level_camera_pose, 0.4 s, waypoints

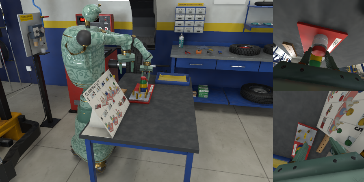R -72 466 1360, 0 100 0, -92 0 -38, 72. L 72 648 1664, -12 81 -57, 98 -1 -21, 43. Base. Camera 723, 0 41 91, 100 1 0
R482617590500600500408500462072 L518662666488581443598499479043 B500500500

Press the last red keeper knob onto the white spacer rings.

R482617590500600500407500463072 L518663666488582443597499478033
